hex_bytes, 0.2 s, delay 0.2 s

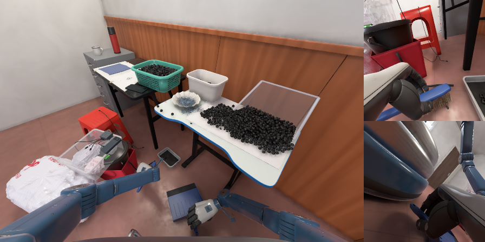R 81 1106 254, -49 85 -18, -77 -52 -37, 20, tips 24 44 176, 30 86 178, 5 85 177, -17 84 172, -39 84 155. L -271 1068 621, 8 93 37, 93 6 -37, 30, tips 22 -37 177, 29 -89 178, 6 -88 178, -18 -87 173, -39 -85 155. Head 0 40. Camera 1160, 0 65 76, 100 0 0

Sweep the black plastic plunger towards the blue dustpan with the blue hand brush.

8007FA7F78007F97F7F667F47F780C8008008008057F38008008008008008008008018018008077FD800E40800800800800800800800800800800800800800800800800800
